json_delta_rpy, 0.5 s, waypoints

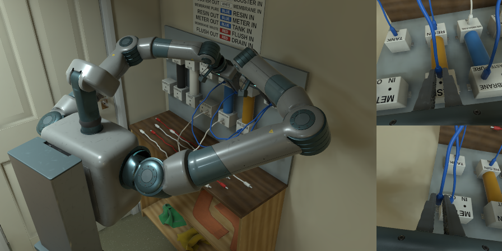R 614 -358 472, 61 -17 -78, 27 96 0, 15. L 709 -159 437, 61 -18 -77, 28 96 -1, 14. Base. Camera -458 -746 1042, 69 50 -52, 58 -81 -2

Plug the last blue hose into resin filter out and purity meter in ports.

{"right": {"position": {"x": -0.6, "y": 2.8, "z": 0.5}, "rotation": {"roll": 0.0, "pitch": 0.1, "yaw": 0.0}, "grip": 0.00}, "left": {"position": {"x": -0.6, "y": 0.7, "z": 0.7}, "rotation": {"roll": 0.0, "pitch": 0.0, "yaw": 0.1}, "grip": 0.00}}
